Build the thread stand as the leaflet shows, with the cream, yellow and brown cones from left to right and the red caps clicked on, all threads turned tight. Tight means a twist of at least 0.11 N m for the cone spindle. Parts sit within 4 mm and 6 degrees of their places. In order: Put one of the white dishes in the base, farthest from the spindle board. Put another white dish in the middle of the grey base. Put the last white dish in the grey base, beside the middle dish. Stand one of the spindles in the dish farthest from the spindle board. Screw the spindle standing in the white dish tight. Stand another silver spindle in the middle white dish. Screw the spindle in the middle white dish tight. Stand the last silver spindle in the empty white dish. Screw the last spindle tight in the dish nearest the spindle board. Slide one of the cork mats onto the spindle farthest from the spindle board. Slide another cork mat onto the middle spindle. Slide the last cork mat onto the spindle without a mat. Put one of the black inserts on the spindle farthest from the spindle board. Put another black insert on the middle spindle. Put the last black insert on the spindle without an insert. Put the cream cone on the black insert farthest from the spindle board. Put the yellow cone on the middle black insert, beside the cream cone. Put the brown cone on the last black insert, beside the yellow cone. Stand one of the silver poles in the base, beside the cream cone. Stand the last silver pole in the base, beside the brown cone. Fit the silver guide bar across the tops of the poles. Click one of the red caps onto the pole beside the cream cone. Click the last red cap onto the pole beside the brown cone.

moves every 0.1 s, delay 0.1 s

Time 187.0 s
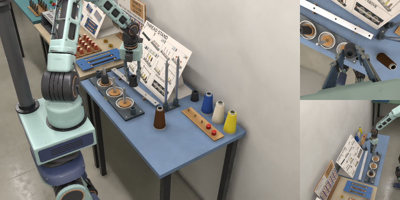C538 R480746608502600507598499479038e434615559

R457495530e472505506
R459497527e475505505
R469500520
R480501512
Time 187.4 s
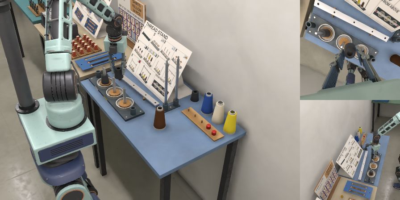C538 R461744621503600507598499479038e421617562

R491501506
hold
hold
hold
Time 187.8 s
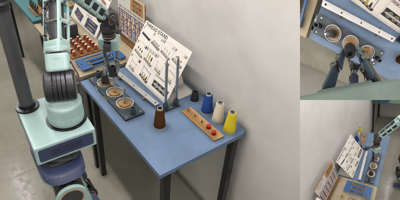C538 R456745624502600508598499479038e419618562

R500504500
R500510500
R500519500
R500528500
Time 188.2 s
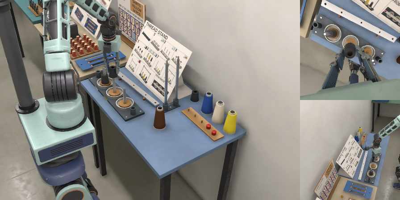C538 R456746624502600508598499479038e419619563

R500536500
R501540500
R500538500
R500531500e505518513
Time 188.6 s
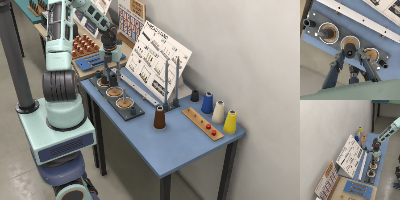C538 R456759624502600507598499479038e422626570

R499521500e503513509
R500513500500500500516e503508505
Re502504502
hold
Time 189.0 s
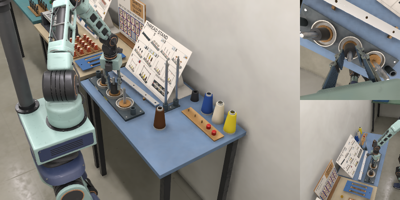C538 R456771624502600508598499479038e424633574

hold
R500500499
hold
hold
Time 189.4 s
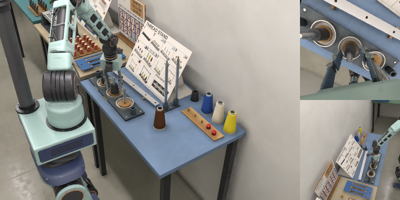C538 R456772624502600507598499479054e424633575

hold
R500491500
R500480500501500500506
R500465501
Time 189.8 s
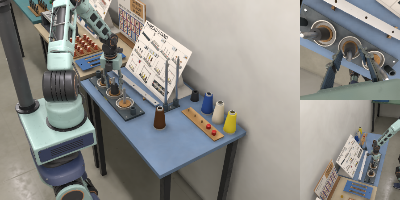C538 R456769624502600508598499479054e424632574

R501454500500499500500e491475481
R503448500500499500500e490472477
R504447500500499500500e493474476
R506447500500498500500e497476476
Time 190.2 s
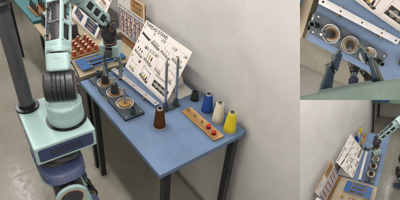C538 R457749624502600509598500480060e421621565

R508447500501498500500e499477475
R510448499
R513449499500498500500
R517450499500498500500
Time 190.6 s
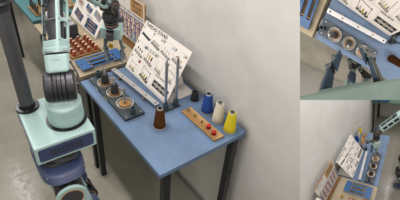C538 R460726624502599511598500483060e420611554

R521451499501498500500
R527455497501498500500
R533460495501498500500e511494492
R540467494501498500500
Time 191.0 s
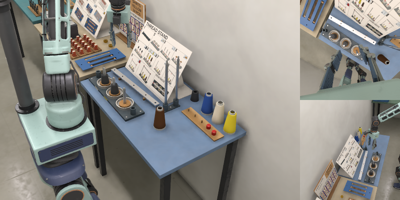C538 R468708623502599512599500485060e425605546

R544474492501498500500
R548482488501498500500
R550488485501498499500
R549493482501498499500
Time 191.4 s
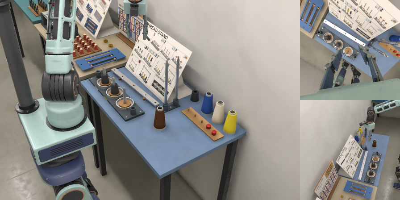C538 R490695619501599514599501489060e432604545

R548494480501498500500
R549495476502498500500
R546496474502498499500e520504499
R545496473501498499500
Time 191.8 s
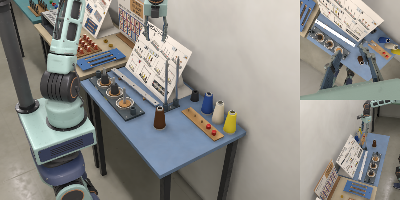C538 R511693610500599516600501492060e442605545

R546495475501498499500
R548497478501498499500
R548497484502498499500
R542500498502498500500
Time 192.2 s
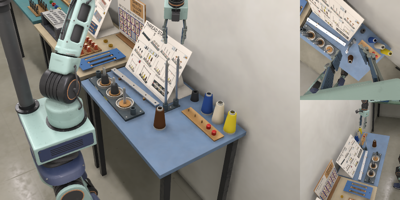C538 R529691600500598518600501495060e453609545

R536503510501498500500
R532513519501499499500
R527524525502499499500
R521536524502498499500e523532517
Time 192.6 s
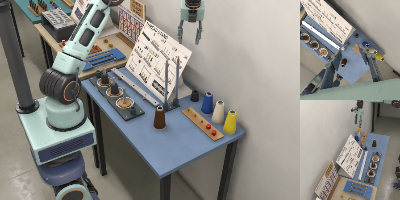C538 R547694605499598520600501498060e468619550

R517544522
R514549518502499499500
R511550514502498499500
R509552510502498499500
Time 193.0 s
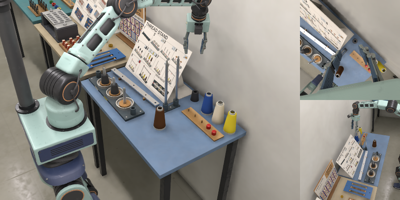C538 R554714613499598521600501501060e477634556

R508552508
R507553507502499499500
R507553505e510528508
R506553504501499500500e509531507
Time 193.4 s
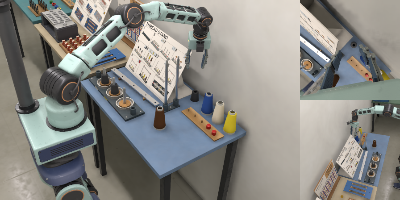C538 R557736617499597523600501504060e483645559

R505552503501498499500
R504551501
R504546501
R503534500501500500500
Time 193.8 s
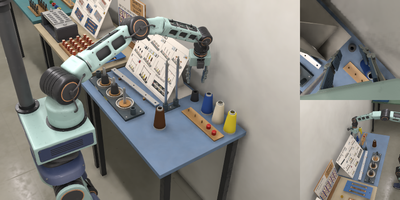C538 R559756618498597524600500506060e488659561

R502522500
R501509500
hold
hold
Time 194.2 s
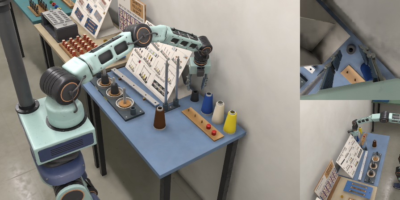C538 R560767618498597525600500506060e490666561

hold
R500508500
R501516499
R501523499
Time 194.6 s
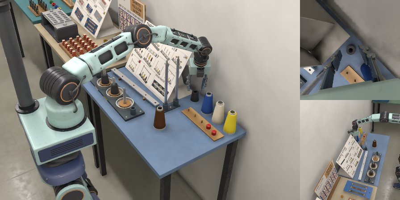C538 R560768618498597525600500506060e491667561

R500524500
R500519500
R500511500
R500505500
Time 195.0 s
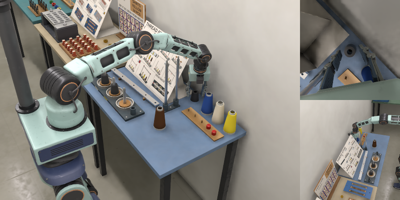C538 R560778618498597525600500506060e492674560

hold
hold
R500499500500500500471
hold
hold
